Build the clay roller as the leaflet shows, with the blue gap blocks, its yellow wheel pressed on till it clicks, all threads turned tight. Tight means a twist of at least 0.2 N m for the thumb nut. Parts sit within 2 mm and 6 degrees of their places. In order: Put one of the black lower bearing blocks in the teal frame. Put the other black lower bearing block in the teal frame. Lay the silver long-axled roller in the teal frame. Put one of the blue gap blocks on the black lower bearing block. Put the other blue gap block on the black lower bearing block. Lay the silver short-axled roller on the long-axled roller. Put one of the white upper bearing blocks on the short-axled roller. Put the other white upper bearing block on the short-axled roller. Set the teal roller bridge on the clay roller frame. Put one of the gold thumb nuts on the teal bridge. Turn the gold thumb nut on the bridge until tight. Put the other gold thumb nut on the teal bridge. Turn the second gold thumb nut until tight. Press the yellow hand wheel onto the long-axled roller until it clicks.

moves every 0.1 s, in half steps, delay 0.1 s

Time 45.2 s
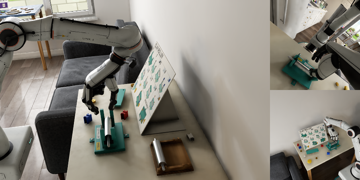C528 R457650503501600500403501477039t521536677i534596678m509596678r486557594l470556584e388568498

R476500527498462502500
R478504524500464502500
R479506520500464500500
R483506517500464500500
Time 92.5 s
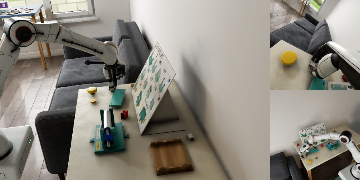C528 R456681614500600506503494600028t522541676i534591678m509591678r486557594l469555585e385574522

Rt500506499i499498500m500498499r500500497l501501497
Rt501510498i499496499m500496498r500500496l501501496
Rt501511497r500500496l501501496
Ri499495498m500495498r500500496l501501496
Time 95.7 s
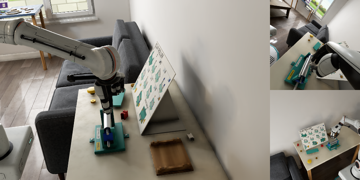C528 R463646492501600507491493599015t521549676i533585677m508585677r486561580l469560572e374560480

R501532451
R499532484
R498522498
R498510500
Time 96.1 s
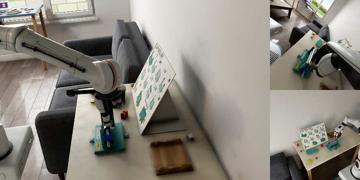C528 R463653481500600507490493599015t521549676i533585677m508585677r486561580l469560572e378563476

hold
hold
hold
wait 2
R496500503
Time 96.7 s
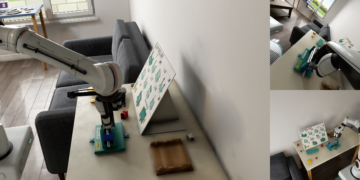C528 R463654481500600506490494599015t521549676i533585677m508585677r486561580l469560572e378563476

hold
hold
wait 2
R496500499500498498500
R496500499501496496500
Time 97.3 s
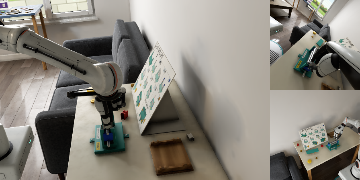C528 R463655482500600506490494599015t521549676i533585677m508585677r486561580l469560572e378563476

R496502499
R494502499500498498500
R494502499500498498500
R496502499
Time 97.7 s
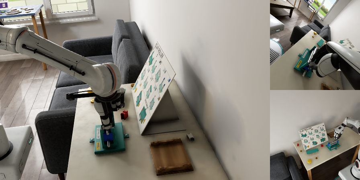C528 R463655481502600506488494599015t521549676i533585677m508585677r486561580l469560572e377563476

R498506498500498498500
R498508500
R498508500
R498506500
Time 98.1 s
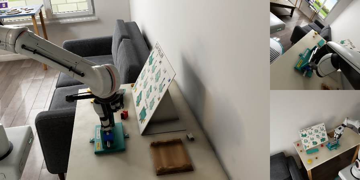C528 R462657481503600506487494599015t521549676i533585677m508585677r486561580l469560572e377563476

hold
R498498500
hold
hold
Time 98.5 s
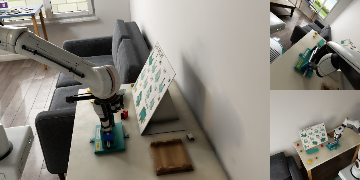C528 R462657481503600506487494599014t521549676i533585677m508585677r486561580l469560572e377563476

hold
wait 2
Rt501505499i500498500m500497499
Rt500501500i500499500m500499500
Rt500499500i500501500m500501500
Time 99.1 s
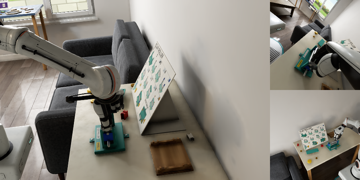C528 R462657481503600506487494599015t521549676i533585678m509585678r486561580l469560572e377563476

Rt500499500i500502500m500502500
Rt500498500i500503500m500503500
Rt500498500i500503500m500503500
Rt500495500i500506500m500505500r500499502l500499502
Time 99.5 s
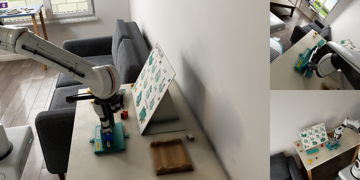C528 R462657481503600506487494599020t521546676i533588678m509588678r486561580l469560572e377563476

Rt500495500r500497508l501497507
Ri500502500r500498506l500498505
Rr500496506l501497505
Rr500497505l501498504
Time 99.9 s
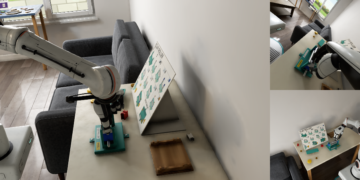C528 R462657481503600506487494599030t521541676i533593678m509592678r486559586l469557578e377563476

Rl501498504
Rr500500503l501500503
Rr500501502l501500502
Rt501499500r500501502l500501502
R498490498r500501502
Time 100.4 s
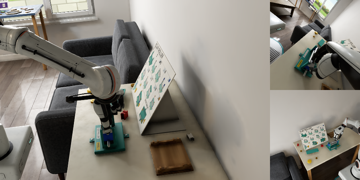C528 R462657481503600506487494599030t521541676i533592678m509592678r486557592l470555583e377563476

R498474498t500499500
R498464500
R498466500
R498476500
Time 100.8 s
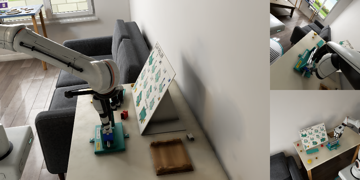C528 R462652481503600506487494599031t521540676i533592678m509592678r486557594l469555584e376562476

hold
hold
hold
hold
Rt500499500i500503501
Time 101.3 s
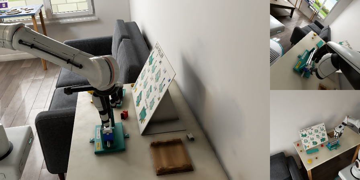C528 R462650481503600506487494599031t521540676i533592678m509592678r486557594l469555584e375562477

Rt500489503i499515504m499492495
Rt499470504i496530504m498474470
Rt500457500i491543499m499473448
Rt501459496i492536495m503486445
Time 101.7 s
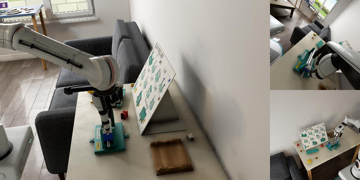C528 R462650481503600506487494599054t520518680i531617682m506571656r486557594l469555584e375562477

Rt501474495i493523494m502495467
Rm501497487
Rm500499492
hold
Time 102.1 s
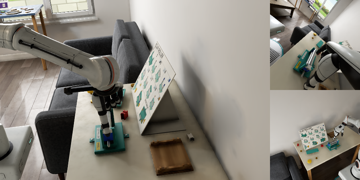C528 R462650481503600506487494599098t521485675i522648676m509561611r486557594l469555584e375562477

hold
Rm500500499
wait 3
R516502499502510500500t500510501i500488502
R536510499502520500500t500515501i500482502
